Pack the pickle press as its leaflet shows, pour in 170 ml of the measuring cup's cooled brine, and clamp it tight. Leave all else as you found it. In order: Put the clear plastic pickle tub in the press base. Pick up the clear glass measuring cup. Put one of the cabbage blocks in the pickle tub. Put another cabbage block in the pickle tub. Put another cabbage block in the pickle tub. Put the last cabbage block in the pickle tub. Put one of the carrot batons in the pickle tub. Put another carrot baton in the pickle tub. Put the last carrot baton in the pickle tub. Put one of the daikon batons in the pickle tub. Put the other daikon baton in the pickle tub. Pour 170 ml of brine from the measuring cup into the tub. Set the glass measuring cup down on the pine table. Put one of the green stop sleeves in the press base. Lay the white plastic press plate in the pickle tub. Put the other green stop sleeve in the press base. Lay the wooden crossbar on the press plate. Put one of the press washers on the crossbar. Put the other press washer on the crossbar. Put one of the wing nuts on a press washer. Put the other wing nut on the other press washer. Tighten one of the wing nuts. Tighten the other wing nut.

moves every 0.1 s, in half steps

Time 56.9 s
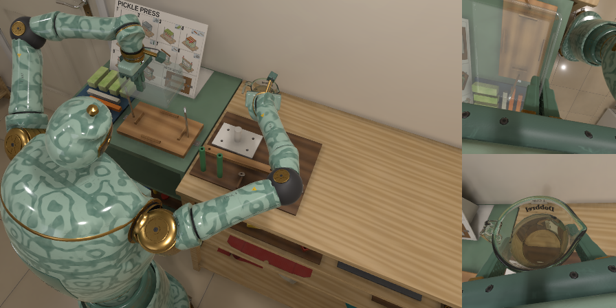C554 R532732483511557581599500487085e534695366 L431714469500600500459500409003e359666473

hold
hold
hold
L497526496
L498558495
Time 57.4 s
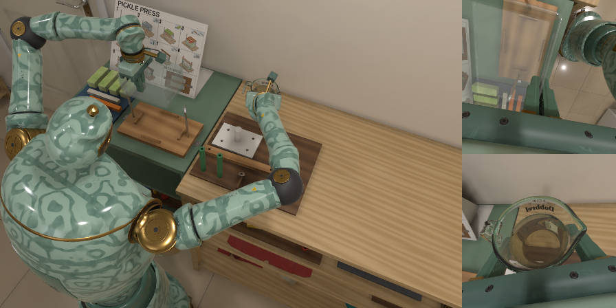C554 R532732483511557581599500487085e534695366 L431715469500600500459500409003e359667474

L497580496
L497588496
L497574494
L498550495501502498500
L497522496
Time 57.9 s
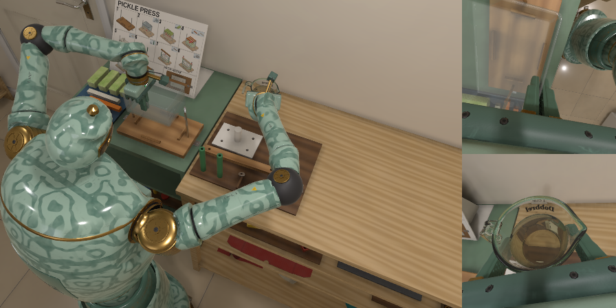C554 R532732483511557581599500487085e534695366 L431737468500600500459500409003e359677480

hold
L499496497
hold
L500500500502500501500
L498520499
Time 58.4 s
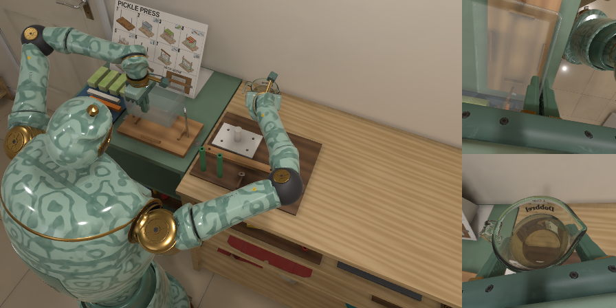C554 R532732483511557581599500487085e534695366 L431738468500600500459500409003e359678480

L498544499
L498560499
L500562500
L499560497
L499554497
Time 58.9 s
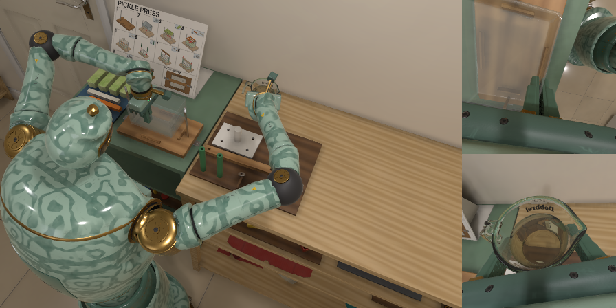C554 R532732483511557581599500487085e534695366 L431753468500600500459500409003e362685483

L499542497
L499528497
L498520499
L496518498
L499514497
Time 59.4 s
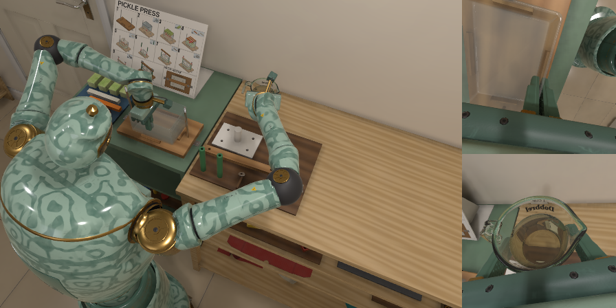C554 R532732483511557581599500487085e534695366 L431762468500600500459500409003e363690485

hold
hold
L501504498500500500517
hold
hold
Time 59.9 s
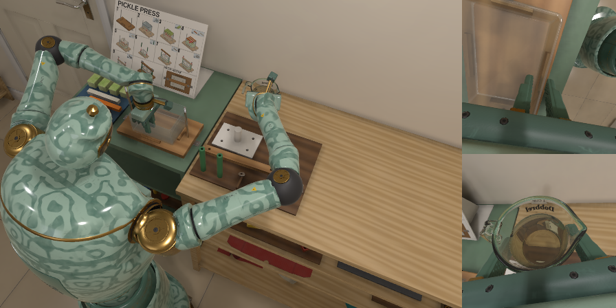C554 R533732483511557581599500487085e534695366 L431763468500600500459500409020e363691485

hold
L496488498
L498474499
L498460499
L498446499e498466487
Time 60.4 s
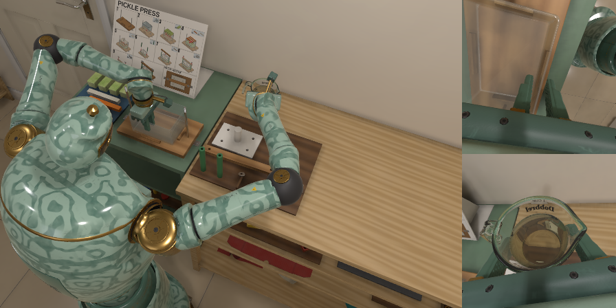C554 R532732483511557581599500487085e534695366 L431759468500600500459500409020e362688484

L492434511500492500500
L476426532500480500500
L460428553500468500500
L449430568499460502500
L445438577499454502500
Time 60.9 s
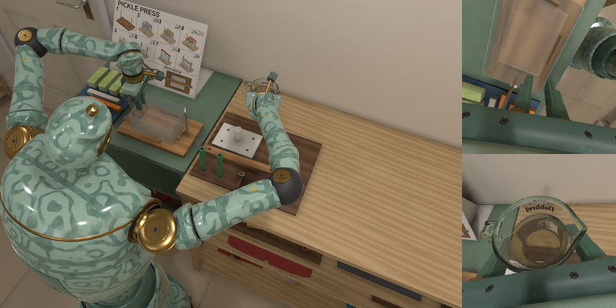C554 R532732483511557581599500487085e534695366 L424740479500600500479500402020e351680481

L443446580502450501500
L437458586502448501500
L433480589502446501500
L433500594502444501500
L433518594501444503500
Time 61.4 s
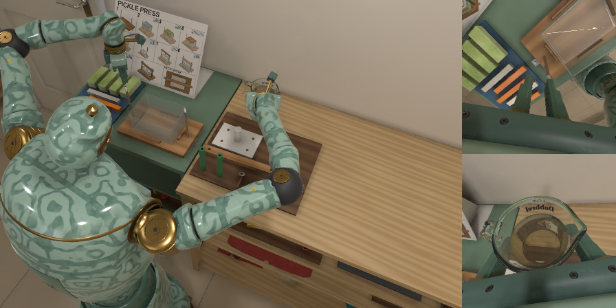C554 R532732483511557581599500487085e534695366 L408732502501600500527500404020e339681478

L432530593501446503500
L435536590502448501500
L434540592504446502500
L433540589504446502500
L436538588502448501500
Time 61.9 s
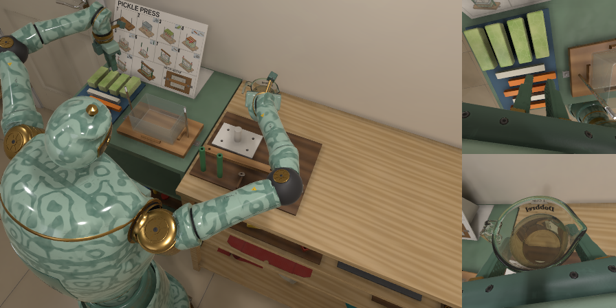C554 R532732483511557581599500487085e534695366 L391741526500600499570499428020e335688480

L436538588502448501500
L445534577504454502500
L457526559504464502500
L472516535504478502500
L487506516
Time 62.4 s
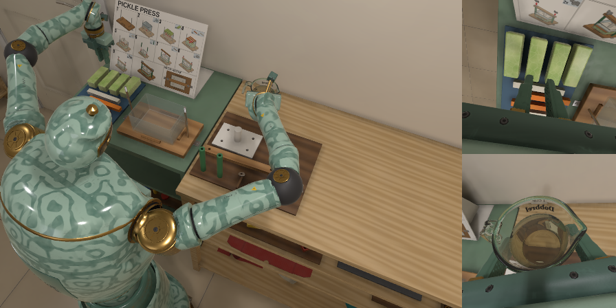C554 R532732483511557581599500487085e534695366 L379748544501600499590499457020e339693483

hold
hold
L499500497500500500500
L498516499500500500525
L496546498
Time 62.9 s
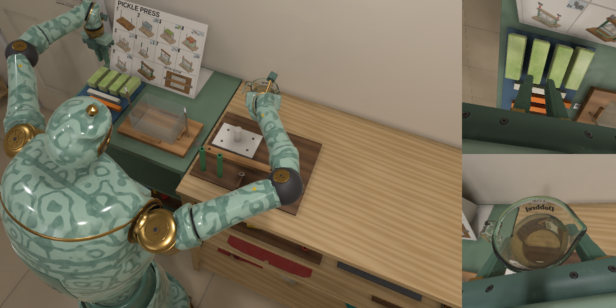C554 R532732483511557581599500487085e534695366 L378750545500600500591500458020e339694483

L495576497
L494594499500498500500e496538507
L494590499e501534507
L496570498
L497544496
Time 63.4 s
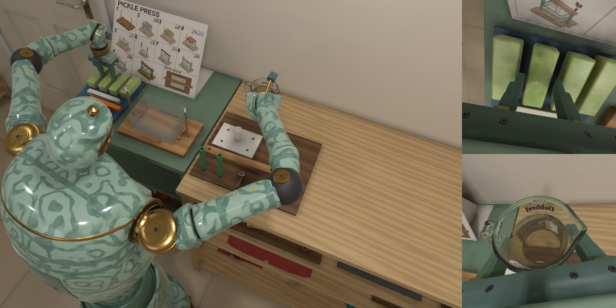C554 R532732483511557581599500487085e534695366 L377771545500600500591500459045e339703485

L499516497
hold
hold
L498498499500500500480
hold
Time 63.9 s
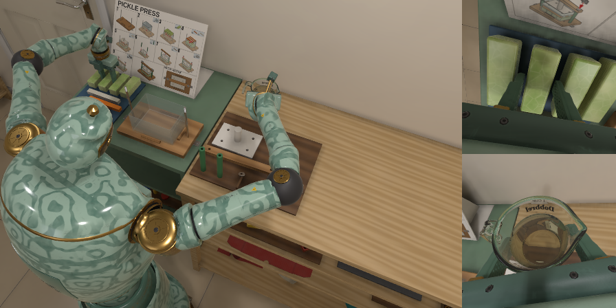C554 R532732483511557581599500487085e534695366 L377775545500600500591500459036e339704485

hold
hold
L498496499
L500482500
L500466500
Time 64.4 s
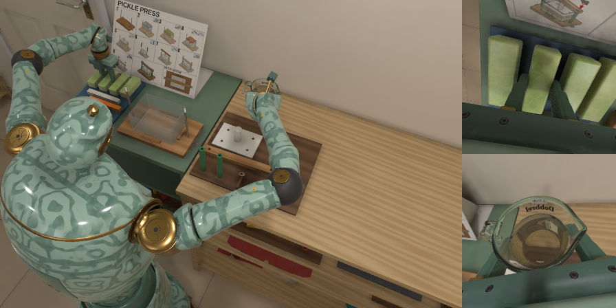C554 R532732483511557581599500487085e534695366 L377773545500600500591500459034e339704485

L499452497
L503440495
L518428480
L535422464
L552424451
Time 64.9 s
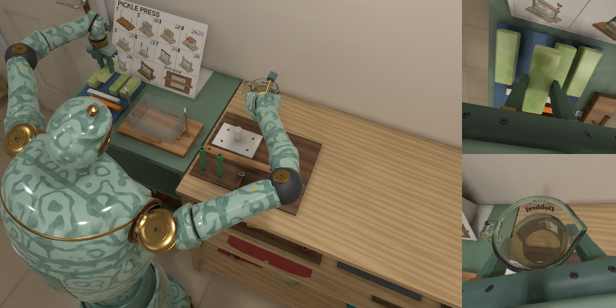C554 R532732483511557581599500487085e534695366 L379759542500600500591500459034e337696483

L562430440
L567432436
L568432434
L568432434
L568432432
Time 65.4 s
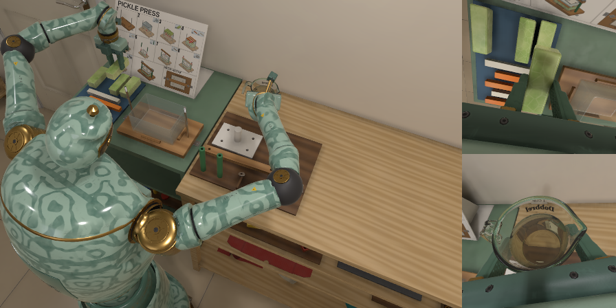C554 R532732483511557581599500487085e534695366 L396741527500600500591501459034e340686481

L568434432
L569442431
L574460426
L578482424
L579502425e549490502
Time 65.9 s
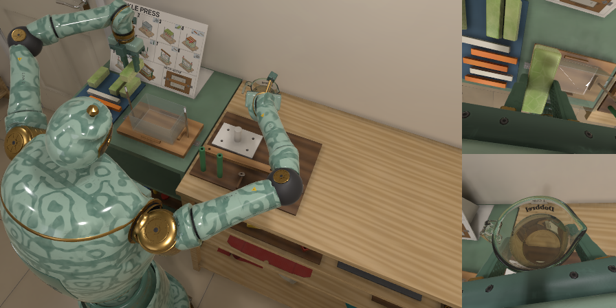C554 R532732483511557581599500487085e534695366 L415727508499600500591501459034e350679480

L580516423e555494503
L579526422
L578530424
L575532425
L572532430
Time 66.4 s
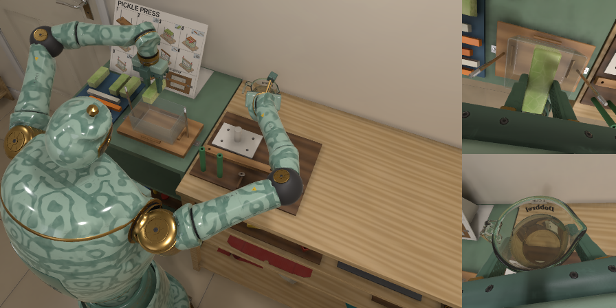C554 R532732483511557581599500487085e534695366 L438734486499600500591501459034e367679481

L558526443501500498500
L541516458
L520508479
hold
L498498499
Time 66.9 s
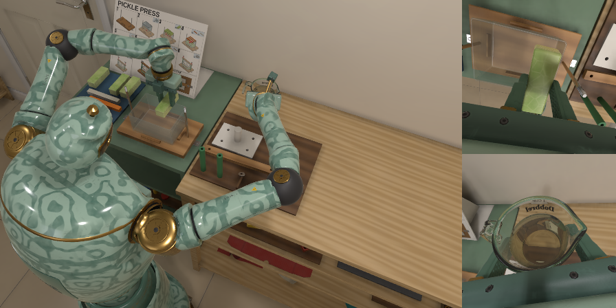C554 R532732483511557581599500487085e534695366 L448738477500600500591500459034e376681480

hold
L499502497
L498526499
L497556501
L497584501
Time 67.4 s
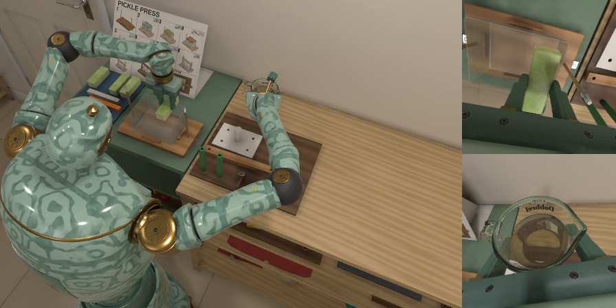C554 R532732483511557581599500487085e534695366 L448744477500600500591500459034e376685481

L498596499
L498596499
L497588496
L497568496
L498540499
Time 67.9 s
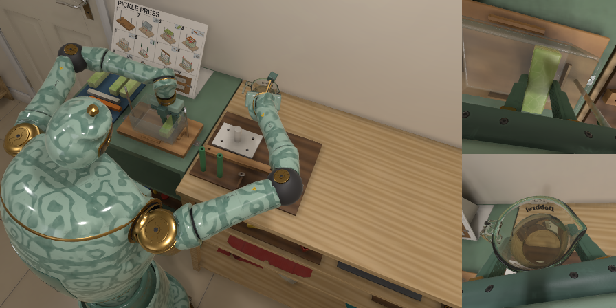C554 R532732483511557581599500487085e534695366 L448767477499600500591500459034e378698485

L498518499
hold
hold
hold
L498502499500500500510
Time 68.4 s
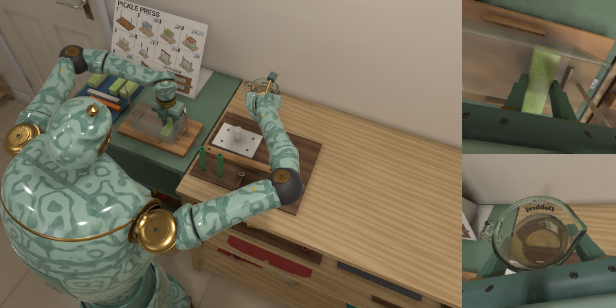C554 R532732483511557581599500487085e534695366 L448770478500600500591500459034e378699485

L498502499500500500507
hold
hold
L499482497
L499454497
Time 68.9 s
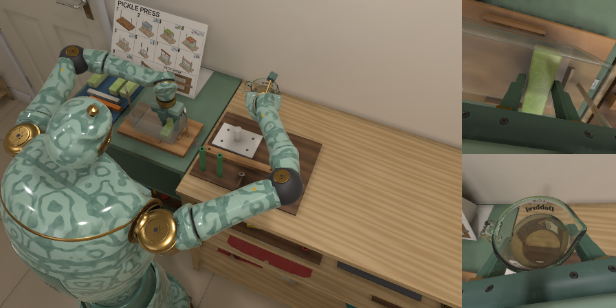C554 R532732483511557581599500487085e534695366 L448770478500600500591500459041e378699485

L498428499
L498412499
L485418510
L463438530
L438464551
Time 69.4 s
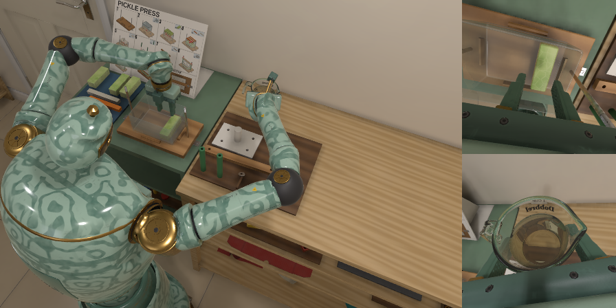C554 R533732483511557581599500487085e534695366 L444751481500600500591500459041e372689484

L422484565
L415496572
L413500573
L413500571
L413498571
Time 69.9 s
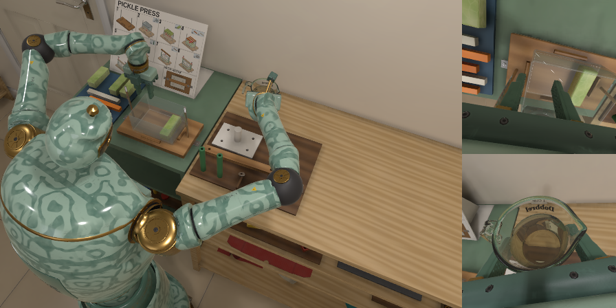C554 R532732483511557581599500487085e534695366 L423749500500600500591499459041e352689484

L415498572
L414498574e447502489
L413498571e452500488
L413498571
L413498571
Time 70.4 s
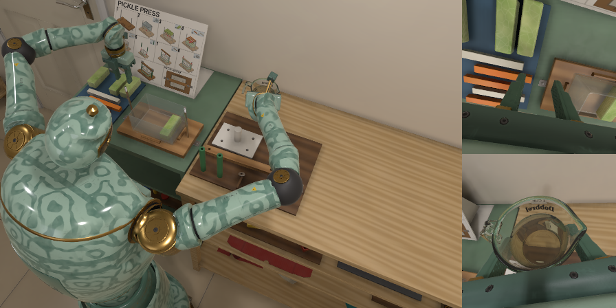C554 R532732483511557581599500487085e534695366 L402749517501600500591499459041e338690482

L414498574
L413498573
L415498572
L414500574
L417500573
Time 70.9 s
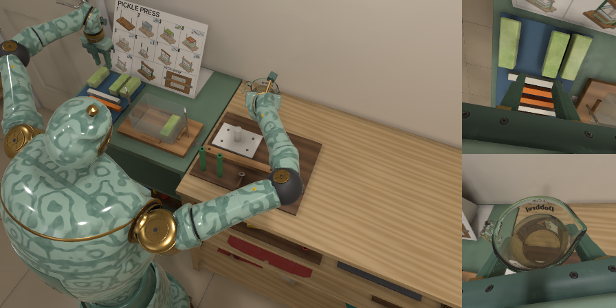C554 R532732483511557581599500487085e534695366 L377749539501600500591499459041e334693481

L427498563
L446496546
L467498528
L487498511
hold
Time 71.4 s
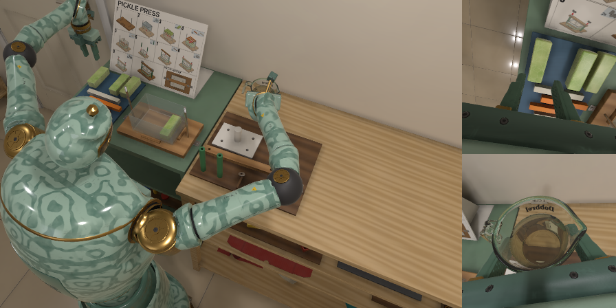C554 R532732483511557581599500487085e534695366 L365749550500600500591500459041e338695483

hold
hold
hold
L500530500500500500503
L498564499
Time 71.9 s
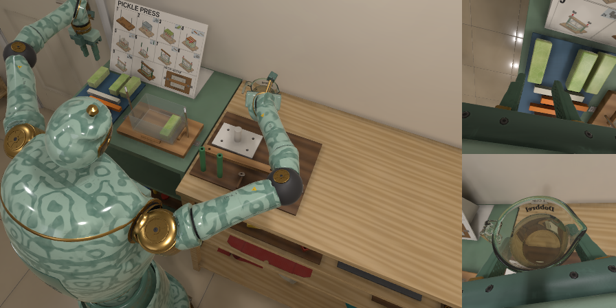C554 R532732483511557581599500487085e534695366 L365749550500600500591500459042e338696483

L498590499
L498594499
L498580499
L498556499
L500528500
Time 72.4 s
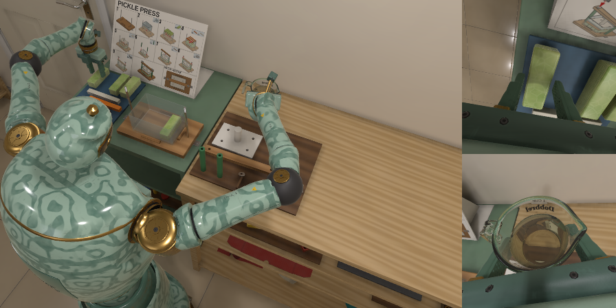C554 R532732483511557581599500487085e534695366 L365772551500600500591500459044e337706485

L499508497
hold
hold
L500498500500500500480
hold
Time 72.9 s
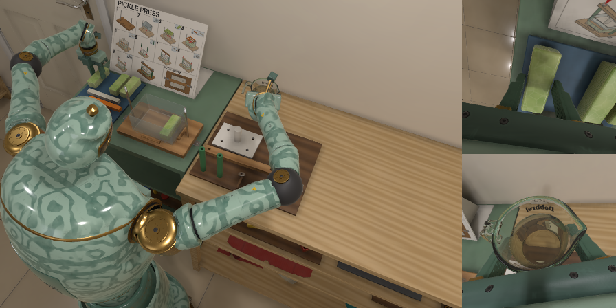C554 R532732483511557581599500487085e534695366 L365774550500600500591500459036e337706485

hold
hold
L498496499
L498484499
L499466497
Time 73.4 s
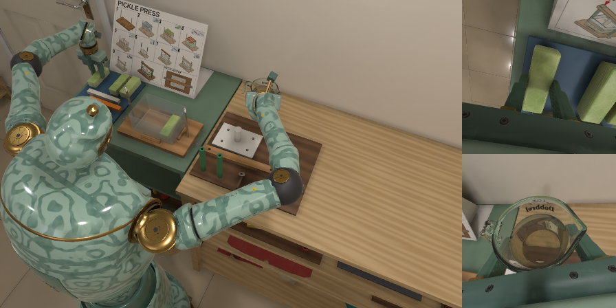C554 R532732483511557581599500487085e534695366 L365773551500600500591500459034e337706485

L499450497
L503440495
L519432478
L538426459
L554430443
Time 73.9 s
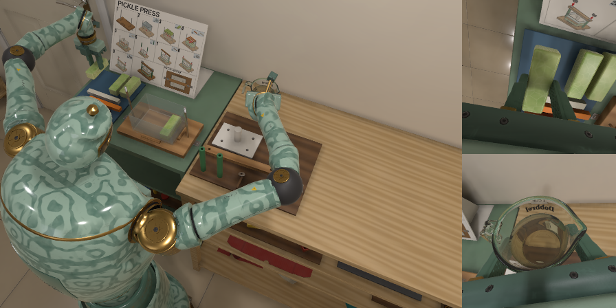C554 R532732483511557581599500487085e534695366 L369757546500600500591500459034e334698482

L565438431
L570442426
L572442425
L572442425
L571442424
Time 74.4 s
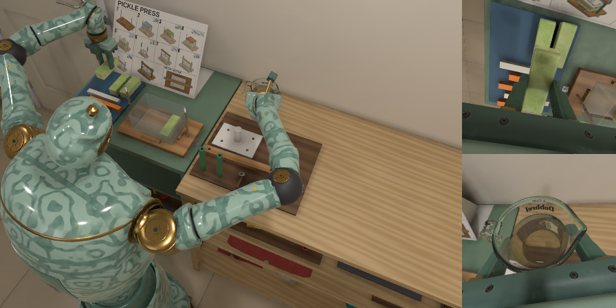C554 R532732483511557581599500487085e534695366 L387741528500600501591501459034e333690480

L571442427
L572442425
L573448424
L574458422
L578478419
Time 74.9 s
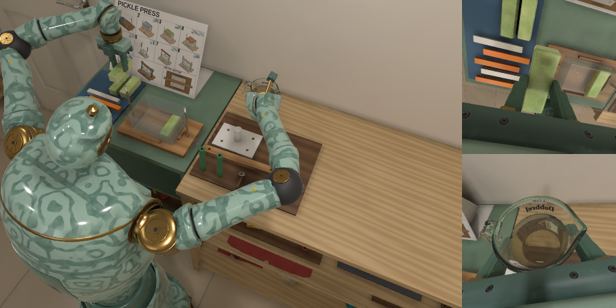C554 R532732483511557581599500487085e534695366 L406728508499600500591501459034e341682479

L578498419
L574526422
L566546429
L549548447
L533538464
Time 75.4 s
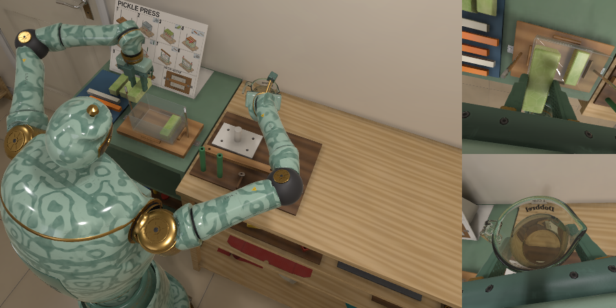C554 R533732483511557581599500487085e534695366 L424735490499600500591501459034e353683482

L516522479
hold
hold
hold
L500526500504500497500
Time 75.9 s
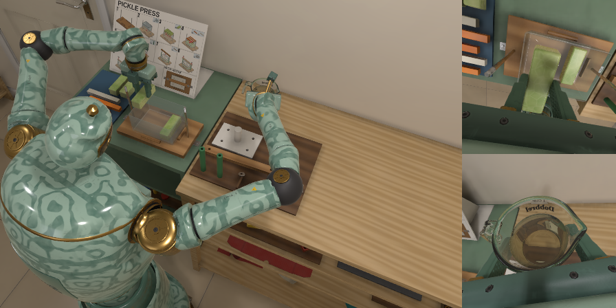C554 R532732483511557581599500487085e534695366 L426738487500600500591500459034e354685483

L502556501505500498500
L500582500
L499594497501500498500
L497596496
L496586498
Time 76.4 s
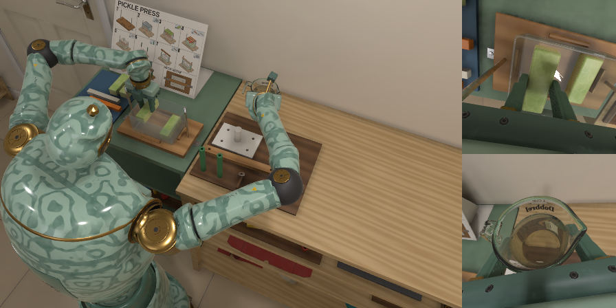C554 R532732483511557581599500487085e534695366 L427759488501600502591500459034e355696486

L496564498
L499542497
L499518497
L498504499
L498500499
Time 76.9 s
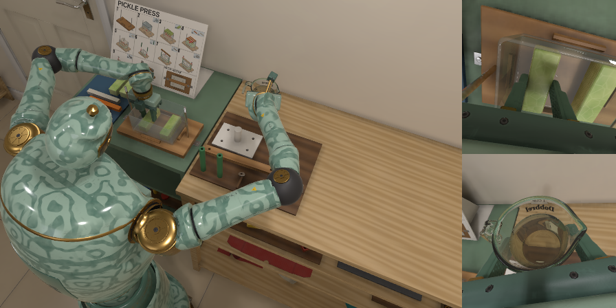C554 R532732483511557581599500487085e534695366 L427770487501600502591500459034e355702487

hold
L498500499502500501510
L498500499502500501507
hold
L499498497501500498500
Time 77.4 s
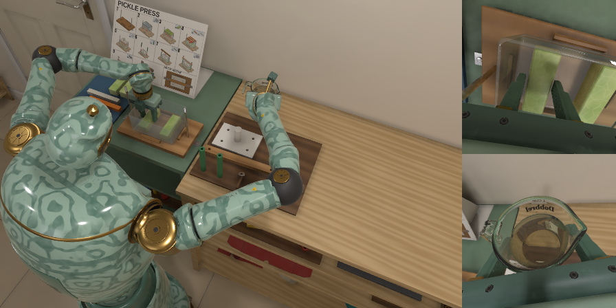C554 R532732483511557581599500487085e534695366 L427770488500600502591501459041e355702488

L499494497
L500472500
L500444500e497464494
L498424499
L498412499
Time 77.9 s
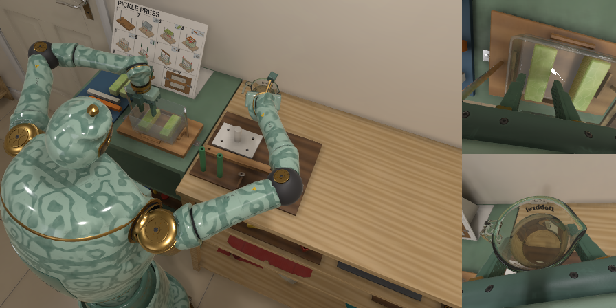C554 R532732483511557581599500487085e534695366 L427760488501600503591500459041e354696486

L494406511
L489404521
L482406529
L477414538499500502500
L469450556
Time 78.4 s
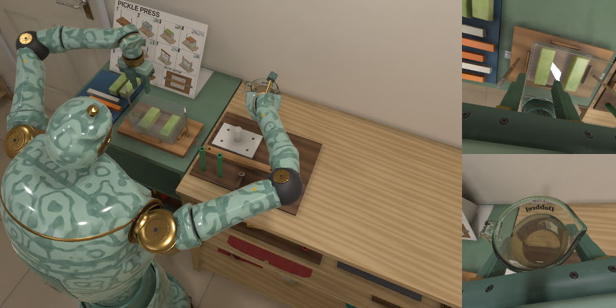C554 R532732483511557581599500487085e534695366 L423736494501600502591500459041e351684482

L461490572499500502500
L455522583
L453534586499500502500
L454536584
L454536584500500500500
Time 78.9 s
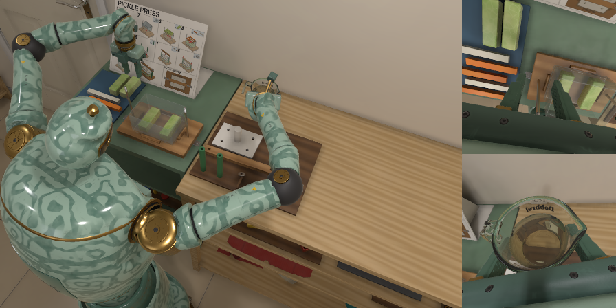C554 R532732483511557581599500487085e534695366 L413739515500600500591500459041e348687483

L455538583
L458536577
L466528563502500501500
L477518542
L489510521
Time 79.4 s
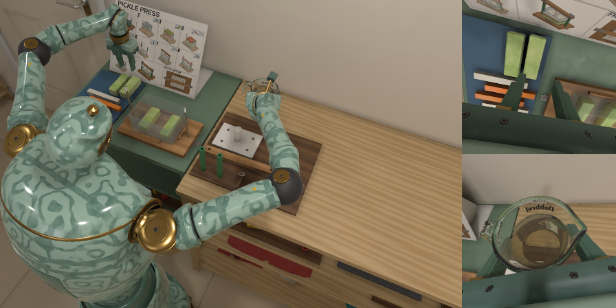C554 R532732483511557581599500487085e534695366 L403747534500600500591500459041e349693485

hold
hold
L499498497500500500500
hold
L498498499
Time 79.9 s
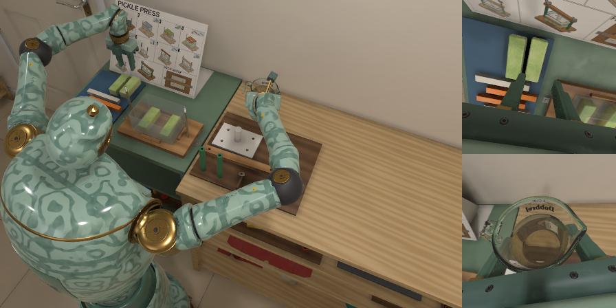C554 R532732483511557581599500487085e534695366 L403748535500600500591500459041e350693485

L498502499
L499520497
L499542497
L496564498
L496574498
